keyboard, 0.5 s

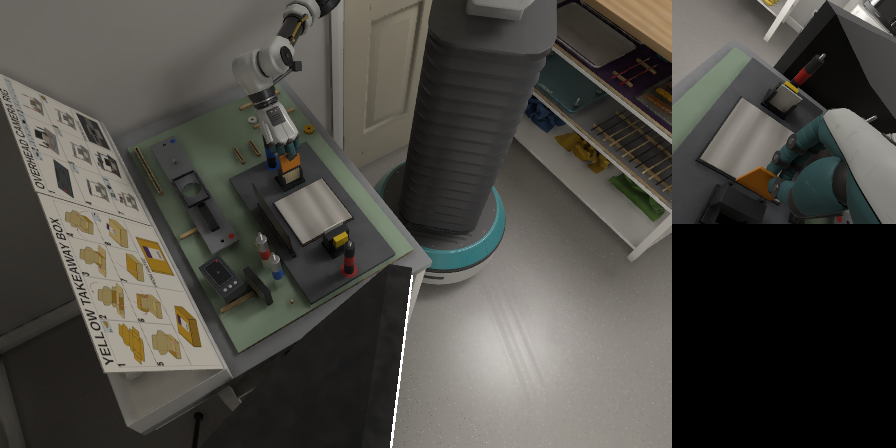R -125 984 819, 3 100 -2, 52 -4 -85, 0, tips 15 40 124, 24 52 125, 7 52 125, -10 42 56, -22 42 51. Base. Camera 1948, -1 85 53, 100 1 0

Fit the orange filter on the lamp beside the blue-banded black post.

> f13 w1 i1 j1 thumb 1 0 -1 index 1 1 0
